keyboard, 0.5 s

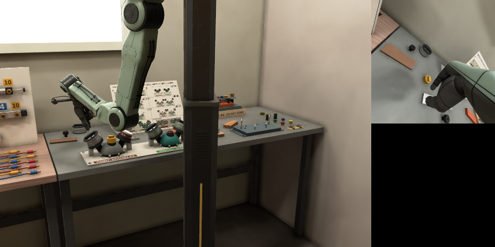R -485 472 1612, 26 97 0, -10 3 100, 9, tips 20 36 149, 21 77 150, 8 52 90, -13 49 80. Base. Camera 568, 0 27 96, 100 0 0

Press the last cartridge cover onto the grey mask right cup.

> x1 B 37 -4 -11.5
